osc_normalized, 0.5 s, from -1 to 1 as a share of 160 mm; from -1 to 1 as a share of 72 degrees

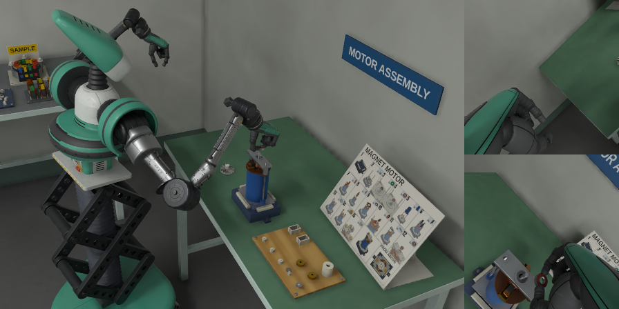R 380 -494 262, -2 0 -100, 100 -3 -2, 9, tips 18 30 107, 18 62 108, 6 45 63, -10 43 56, -22 42 51. L 410 184 338, -1 0 -100, -91 42 1, 8, tips 15 -31 124, 15 -63 126, 7 -44 74, -10 -40 66, -22 -39 59. Base. Camera -631 -1512 1161, 55 64 -54, 77 -64 3

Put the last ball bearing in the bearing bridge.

[0.041, 0.077, -0.104, -0.001, -0.001, 0.026, 1.00, 0.000, 0.000, 0.000, 0.000, 0.000, 0.000, 0.000, 0.000, 0.000, 0.000, 0.000, 0.000, 0.000, 0.000, 0.000, 0.000, 0.000, 0.000, 0.000, 0.000, 0.000, 0.85, 0.000, 0.000, 0.000, 0.000, 0.000, 0.000, 0.000, 0.000, 0.000, 0.000, 0.000, 0.000, 0.000, 0.000, 0.000, 0.000, 0.000, 0.000]
